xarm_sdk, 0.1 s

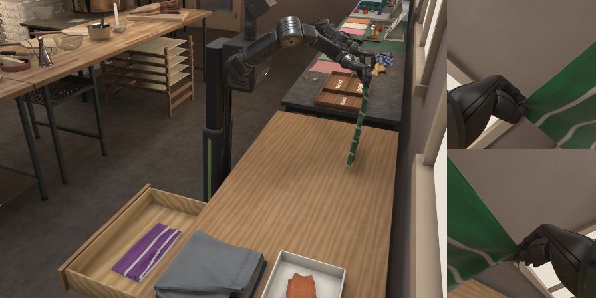R 623 -123 1258, 38 -43 -82, 87 -12 47, 0, tips 14 35 106, 19 43 106, 4 40 104, -11 38 102, -23 40 92. L 622 119 1257, 47 0 -88, -88 0 -47, 0, tips 13 -31 103, 18 -39 105, 4 -35 104, -10 -39 103, -24 -40 91. Base. Camera 691 -1809 1836, -34 80 -49, 92 40 1
right.set_servo_cartesian([622.5, -122.9, 1257.8, 150.1, 19.2, 71.2])
right.set_gripper_position(0)
right.move_thumb(13.8, 35.0, 105.6)
right.move_index(18.9, 43.1, 105.9)
right.move_middle(3.9, 39.5, 104.2)
right.move_ring(-10.9, 38.1, 101.7)
right.move_little(-23.1, 40.1, 91.6)
left.set_servo_cartesian([622.0, 119.2, 1257.0, -152.0, -0.2, -90.1])
left.set_gripper_position(0)
left.move_thumb(13.3, -31.5, 102.8)
left.move_index(18.4, -39.4, 104.6)
left.move_middle(3.8, -35.2, 103.7)
left.move_ring(-10.2, -38.5, 102.5)
left.move_little(-23.6, -39.6, 91.3)
base.move(0.0, 0.0, 0.0)

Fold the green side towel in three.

right.set_servo_cartesian([625.2, -123.0, 1257.0, 150.1, 19.2, 71.2])
right.set_gripper_position(5)
right.move_thumb(17.5, 70.8, 86.0)
right.move_index(14.8, 22.0, 95.4)
right.move_middle(4.1, 32.2, 100.3)
right.move_ring(-10.9, 38.0, 101.7)
right.move_little(-22.9, 40.4, 91.5)
left.set_servo_cartesian([624.6, 119.1, 1256.7, -152.0, -0.2, -90.1])
left.move_thumb(16.3, -56.5, 90.0)
left.move_index(14.6, -21.9, 94.6)
left.move_middle(4.5, -29.4, 100.0)
left.move_little(-23.5, -39.4, 91.3)
